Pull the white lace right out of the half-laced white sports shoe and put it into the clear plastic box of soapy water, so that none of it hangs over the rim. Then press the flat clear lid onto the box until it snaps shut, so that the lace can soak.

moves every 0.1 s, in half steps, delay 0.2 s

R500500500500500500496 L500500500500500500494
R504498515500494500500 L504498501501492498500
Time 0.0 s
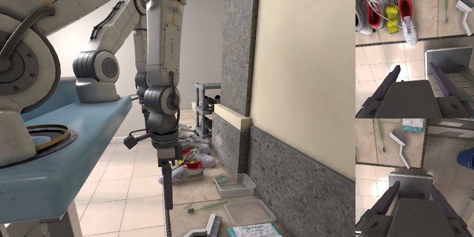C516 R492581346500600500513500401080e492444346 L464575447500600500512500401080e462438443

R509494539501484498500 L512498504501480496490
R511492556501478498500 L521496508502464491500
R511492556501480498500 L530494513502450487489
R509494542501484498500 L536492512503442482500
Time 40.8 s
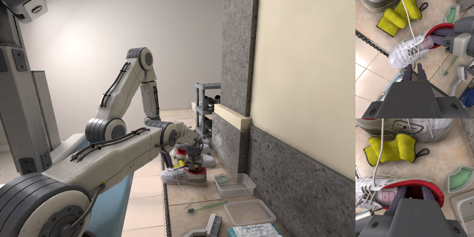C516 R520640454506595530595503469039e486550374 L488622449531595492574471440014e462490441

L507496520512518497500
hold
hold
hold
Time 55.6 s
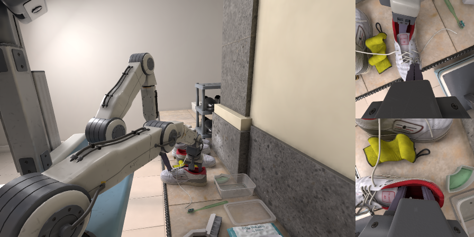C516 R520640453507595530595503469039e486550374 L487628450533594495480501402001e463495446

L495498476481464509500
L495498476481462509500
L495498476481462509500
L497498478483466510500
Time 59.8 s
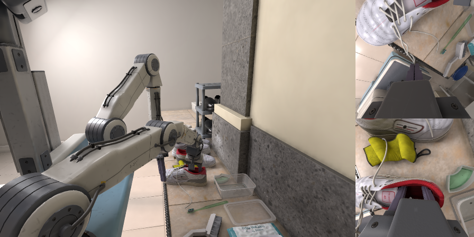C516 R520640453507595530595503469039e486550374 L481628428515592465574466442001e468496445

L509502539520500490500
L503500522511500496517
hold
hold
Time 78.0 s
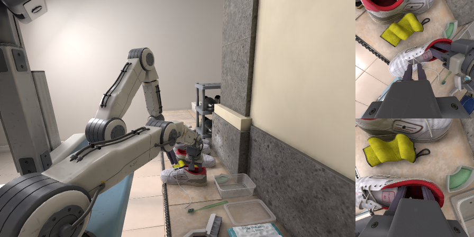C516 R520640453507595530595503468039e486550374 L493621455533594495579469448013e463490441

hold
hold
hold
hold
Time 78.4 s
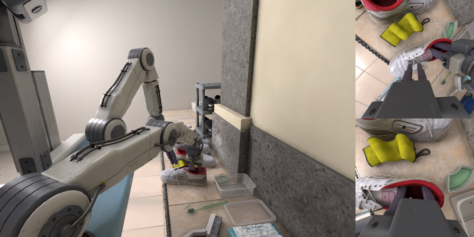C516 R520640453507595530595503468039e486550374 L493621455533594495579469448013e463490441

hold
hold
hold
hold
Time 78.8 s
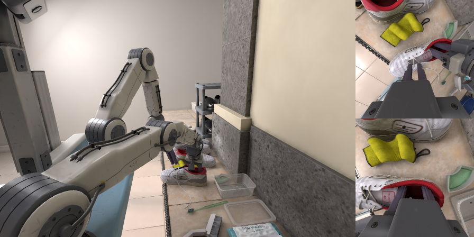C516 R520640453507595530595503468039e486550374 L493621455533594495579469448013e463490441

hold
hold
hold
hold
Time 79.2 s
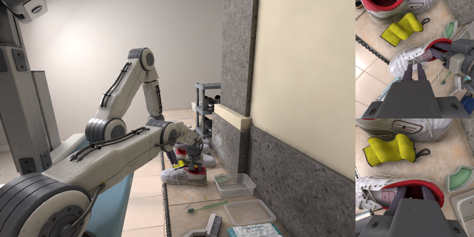C516 R520640453507595530595503468039e486550374 L493621455533594495579469448013e463490441

hold
hold
hold
hold
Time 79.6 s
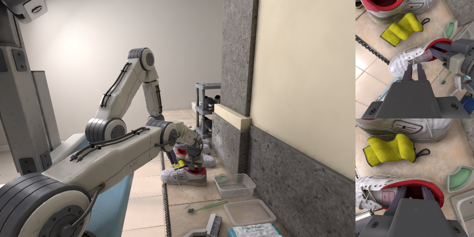C516 R520640453507595530595503468039e486550374 L493621455533594495579469448013e463490441

hold
hold
hold
hold
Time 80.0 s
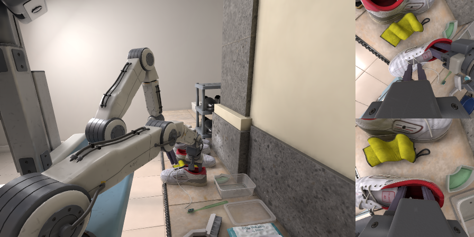C516 R520640453507595530595503468039e486550374 L493621455533594495579469448013e463490441

hold
hold
hold
hold
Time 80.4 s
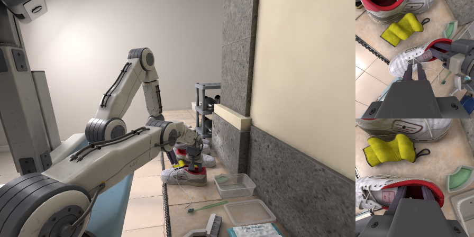C516 R520640453507595530595503468039e486550374 L493621455533594495579469448013e463490441

hold
hold
hold
hold
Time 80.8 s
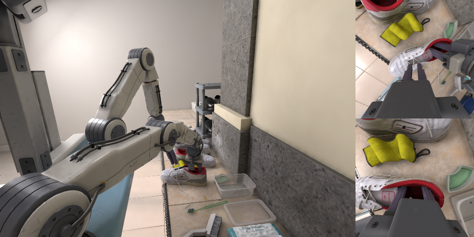C516 R520640453507595530595503468039e486550374 L493621455533594495579469448013e463490441

hold
hold
hold
hold
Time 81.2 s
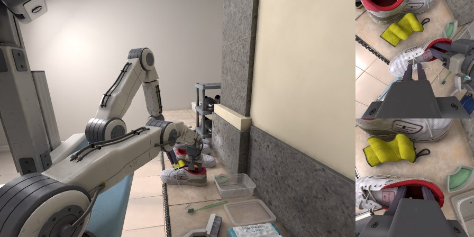C516 R520640453507595530595503468039e486550374 L493621455533594495579469448013e463490441

hold
hold
hold
hold
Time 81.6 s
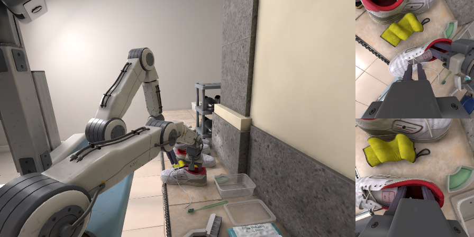C516 R520640453507595530595503468039e486550374 L493621455533594495579469448013e463490441

hold
hold
hold
hold
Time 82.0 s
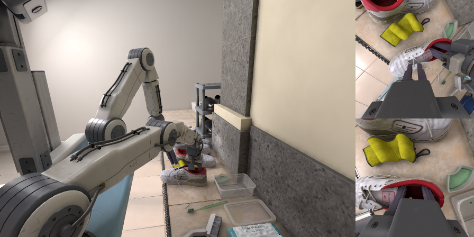C516 R520640453507595530595503468039e486550374 L493621455533594495579469448013e463490441

hold
hold
hold
hold
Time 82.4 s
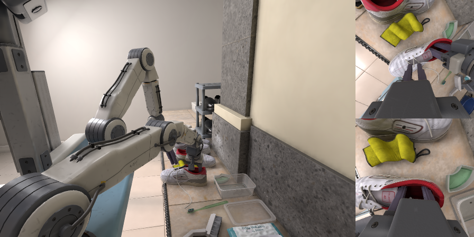C516 R520640453507595530595503468039e486550374 L493621455533594495579469448013e463490441

hold
L502520497499506502496
L503536492495510504500
L504542491495510504500
L506538492496508502500
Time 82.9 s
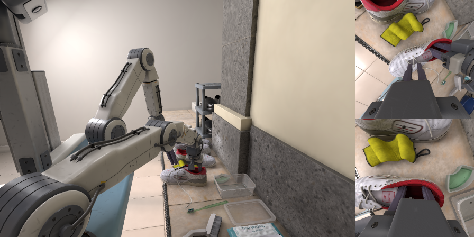C516 R520640453507595530595503468039e486550374 L493622455533594495579469447008e464491441

L506530495
L505526496
L504516498
L503510500
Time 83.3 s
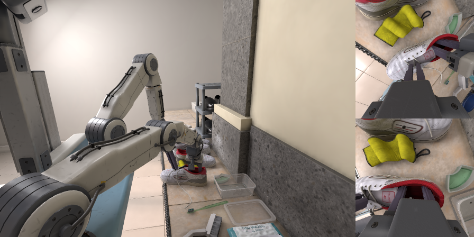C516 R520640453507595530595503468039e486550374 L494628453531595491577469444008e467496446

L503506500499500502492
hold
hold
hold
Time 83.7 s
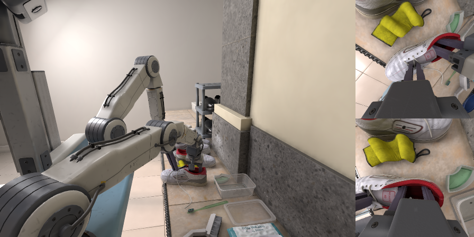C516 R520640453507595531595503468039e486550374 L494630453531595491577469444002e468498447

hold
hold
L495498494
L489490484
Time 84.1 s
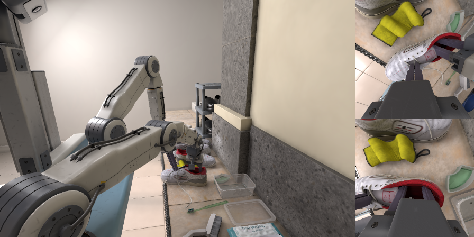C516 R520640453507595531595504468039e486550374 L495630453531595490577469444002e468498447

L483486475
L479484467496502502500
L475484457488504506500
L473486445480506510500
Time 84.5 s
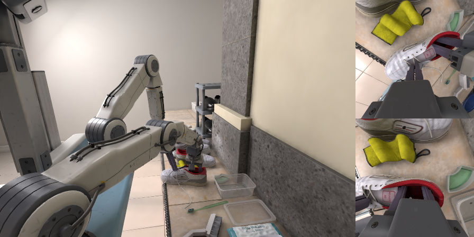C516 R520640453507595531595503469039e486549374 L494629452531595491577469444002e467496446

L471488439475508514500
L468490432474510515500
L467490431473510517500
L465488427473510517500
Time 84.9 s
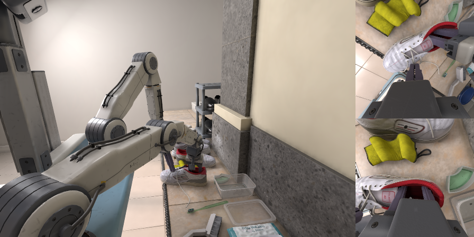C516 R520640453506595531596504471039e486549374 L490627445527595484577468444001e466494444

L467488431473510517500
L469488435475510517500
L476492452480508513500
hold
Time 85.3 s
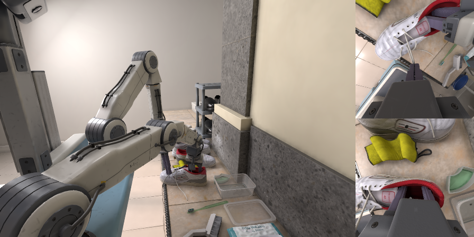C516 R520640453506595531596503472039e486550374 L486625437520594472577467444001e467493442

L490498483
hold
hold
hold
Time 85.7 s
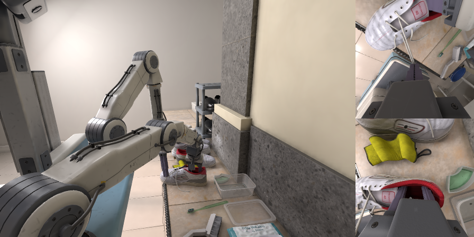C516 R520640453506595530596503471039e486550374 L483624431513592464576467444001e468493442

hold
L501484481493508500500
L502468464484516498500
L502454447478524496500
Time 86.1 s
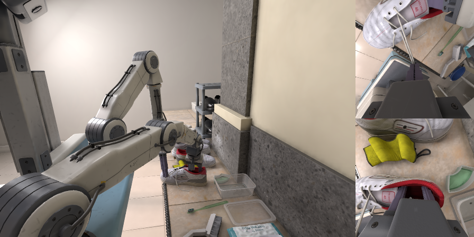C516 R520640453507595530595503469039e486550374 L483624430512592462576467445001e468493442

L500448440475526497500
L498442442475528497500
L496438445475526497500
L494432454478524496500
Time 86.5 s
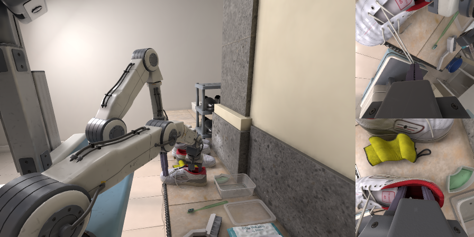C516 R520640453506595530595503470039e486550374 L483618424510588454570461440001e468491439

L496428462482522494500
L495426476490520490500
L494424488495518486500
L494424495498514486500
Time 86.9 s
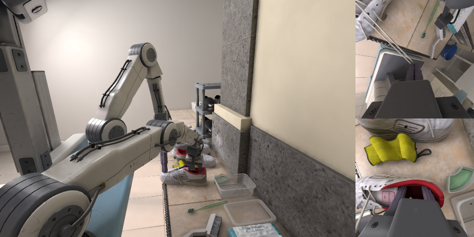C516 R520640453506595531596504471039e486550374 L483608417505582444560452436001e466486433

L493424502499512484500
L495426506502510484500
L496426512505510484500
L498426513506508482500
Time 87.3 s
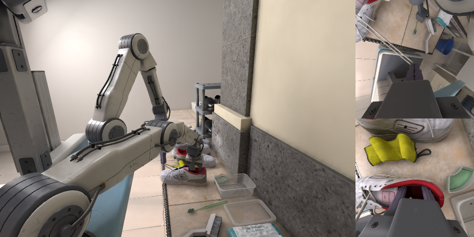C516 R520640453506595531595504470039e486550374 L482596416507582443551448432001e460479425

L500426517507506483500
L501426518507504483500
L503426522509504484500
L504428525509504484500
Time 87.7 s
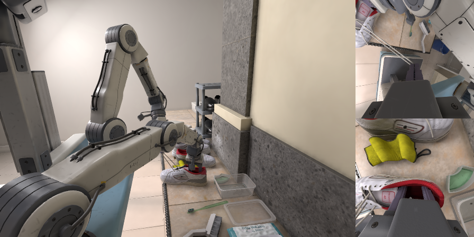C516 R520640453506595531595504470039e486550374 L482586418512583445544446428001e452474415

L505428526511502486500
L505428526512502484500
L505428526512502484500
L505432526511502486500
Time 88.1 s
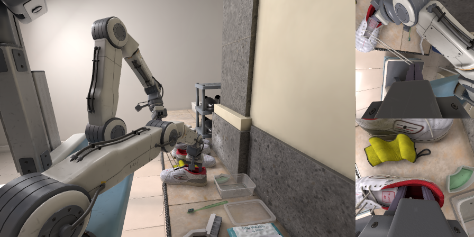C516 R520640453506595531595504469039e486550374 L483574423519585450537447424001e445470406

L505440524510502487500
L503458517
L501476508
L502490504501500498500
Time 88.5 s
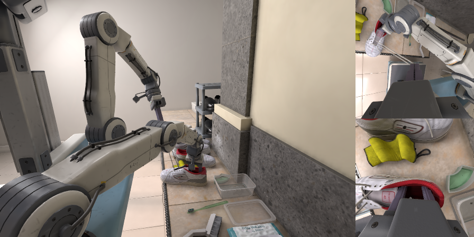C516 R520640453506595531595504469039e486550374 L484563427525586456532450420001e441469399

L502496501
hold
hold
hold
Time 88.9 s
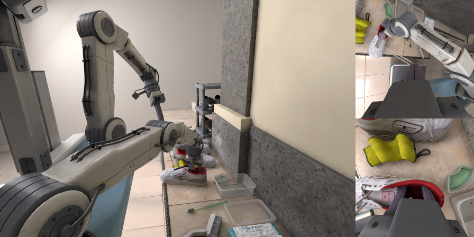C516 R520640453506595530595504469039e486550374 L484560428527586457531450419001e440469397

L502486504501500498500
L505472506504500495500
L508460509505500494500
L510456510506500492500
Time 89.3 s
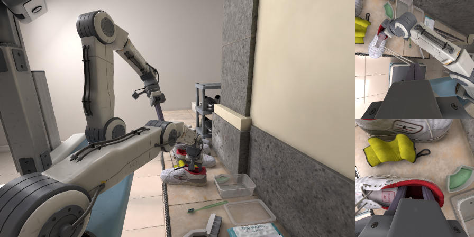C516 R520640453507595530595503468039e486550374 L484560428527586457531450419001e440469397

L512454511508500493500
L512450511508500493500
L515442514509500492500
L516434515510500490500
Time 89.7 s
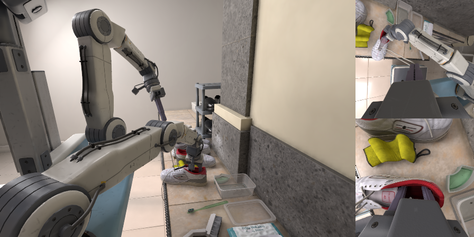C516 R520640453506595530595504468039e486550374 L485553430530587461529452417001e438469393

L519426514511500488500
L521422515511500488500
L521420515511500488500
L521420515511500488500
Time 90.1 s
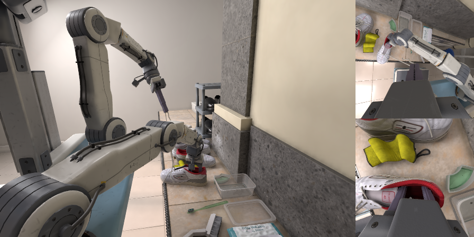C516 R520640453506595530595504469039e486550374 L488544432535587466527456414001e436469389

L520420513511498488500
L522420511511498488500
L522418511511498488500
L520418510511498488500
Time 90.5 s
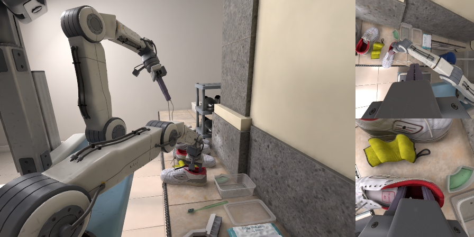C516 R520640453506595531595504469039e486550374 L491531434540587472524460412001e435469386

L520424510511498488500
L517434507510498490500
L511452506506498492500
hold
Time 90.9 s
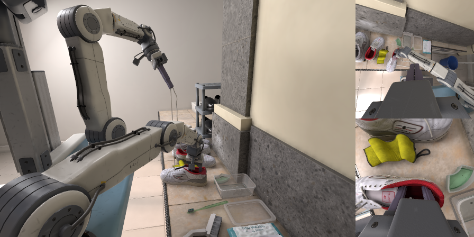C516 R520640453506595531595504468039e486550374 L494518436546586478523465409001e434469384

hold
L502498501
hold
hold
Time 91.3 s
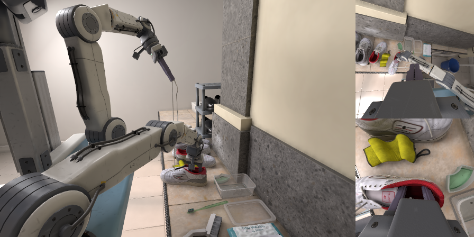C516 R520640453506595530595504468039e486550374 L496512437549585481522466409001e434469383

hold
hold
hold
hold
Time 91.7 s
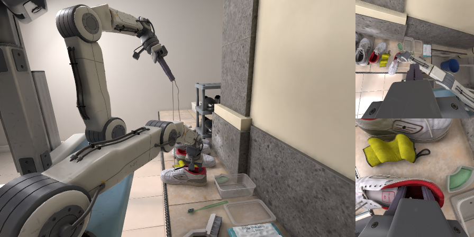C516 R520640453507595530595503468039e486550374 L496512437549585481522466409001e434469384

L500500500
hold
hold
hold
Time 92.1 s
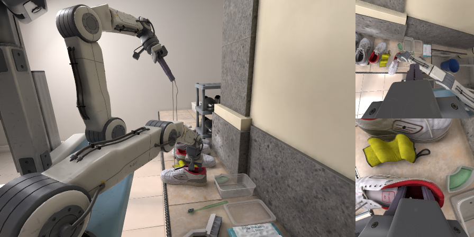C516 R520640453507595530595503468039e486550374 L496512437549585481522466409001e434469384

hold
hold
hold
hold
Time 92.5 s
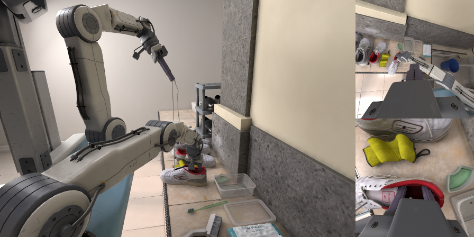C516 R520640453507595530595503468039e486550374 L496512437549585481522466409001e434469384

hold
hold
hold
hold
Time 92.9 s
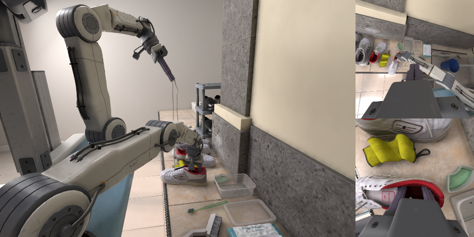C516 R520640453507595530595503468039e486550374 L496512437549585481522466409001e434469384

hold
hold
hold
hold
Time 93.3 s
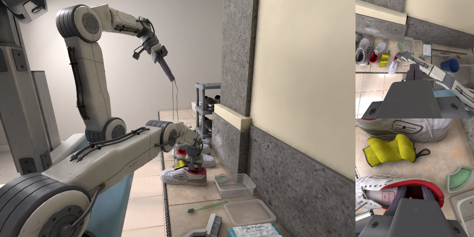C516 R520640453507595530595503468039e486550374 L496512437549585481522466409001e434469384

hold
hold
hold
hold
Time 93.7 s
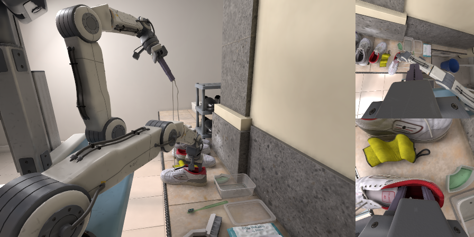C516 R520640453507595530595503468039e486550374 L496512437549585481522466409001e434469384

hold
L503478502502500497500
L508456506508498493500
L511436508510498490500
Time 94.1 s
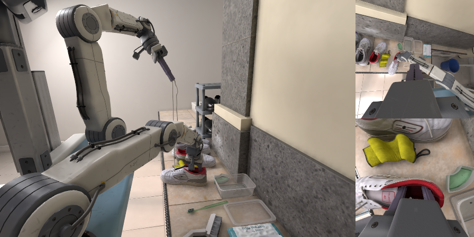C516 R520640453507595530595503468039e486550374 L496512437549585481522466409001e434469384

L511428508510498490500
L511426508508498489500
L511426508508498489500
L513426510510498487500
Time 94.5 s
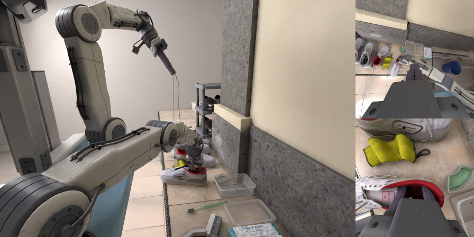C516 R520640453506595530595504468039e486550374 L497504438553584485522469407001e434469383

L511426508510498487500
L510428510510498487500
L508430509510496487500
L508436509510496487500
